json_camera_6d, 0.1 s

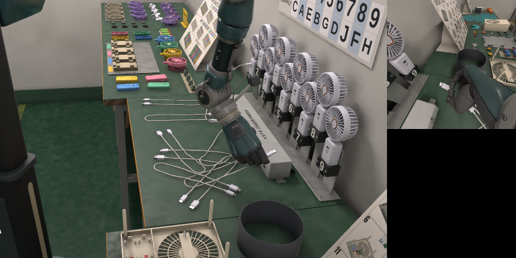R 186 81 1007, 54 63 56, 16 58 -80, 0, tips 18 38 107, 20 51 108, 7 45 63, -10 43 56, -22 42 50. Base. Camera 1470, 4 -86 -51
{"arm": {"position": [0.186, 0.081, 1.007], "rotation": [0.825, -0.523, -0.214, 0.158, 0.578, -0.801], "gripper": 0.000, "thumb": [0.018, 0.038, 0.107], "index": [0.020, 0.051, 0.108], "middle": [0.007, 0.045, 0.063], "ring": [-0.010, 0.043, 0.056], "little": [-0.022, 0.042, 0.050]}, "base": [0.000, 0.000, 0.000]}

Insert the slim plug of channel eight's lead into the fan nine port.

{"arm": {"position": [0.228, 0.069, 0.991], "rotation": [0.793, -0.543, -0.274, 0.129, 0.590, -0.797], "gripper": 0.000, "thumb": [0.019, 0.050, 0.100], "index": [0.021, 0.040, 0.100], "middle": [0.007, 0.045, 0.063], "ring": [-0.010, 0.043, 0.055], "little": [-0.022, 0.042, 0.050]}, "base": [0.000, 0.000, 0.000]}
